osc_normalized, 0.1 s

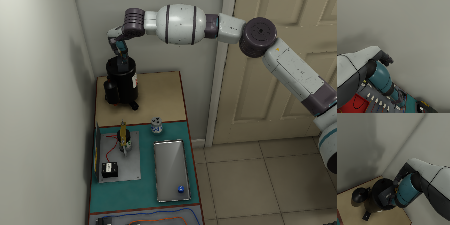R 924 -688 297, 0 -1 -100, 60 -80 1, 24, tips 21 27 153, 22 88 154, 8 55 92. L 717 280 424, 47 -77 -44, -79 -59 17, 119, tips 21 13 152, 30 -130 154, 6 -130 154. Base. Camera 717 427 1259, 0 -63 -77, -100 1 -1

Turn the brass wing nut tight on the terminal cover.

[-0.019, -0.011, -0.006, -0.003, 0.014, 0.029, 0.61, 0.000, 0.000, 0.000, 0.000, 0.000, 0.000, 0.000, 0.000, 0.000, 0.000, 0.000, 0.000, 0.000, 0.000, 0.000, -1.00, 0.000, 0.000, 0.000, 0.000, 0.000, 0.000, 0.000, 0.000, 0.000, 0.000, 0.000, 0.000]
